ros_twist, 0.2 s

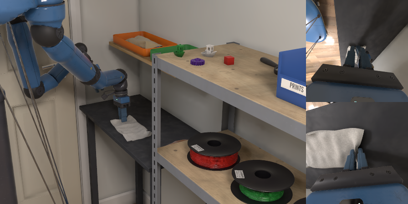R 529 117 14, 0 -13 -99, -1 99 -13, 11. L 464 254 145, 29 -34 -90, 95 0 30, 17. Base. Camera -367 -1725 899, 47 81 -36, 86 -50 0

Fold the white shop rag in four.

right_twist: {linear: {x: -0.005, y: -0.003, z: 0.000}, angular: {x: -0.09, y: -0.02, z: 0.00}}
right_gripper: {position: 0.008}
left_twist: {linear: {x: 0.000, y: 0.000, z: 0.000}, angular: {x: 0.00, y: 0.00, z: 0.00}}
left_gripper: {position: 0.017}
cmd_vel: {linear: {x: 0.000, y: 0.000}, angular: {z: 0.00}}
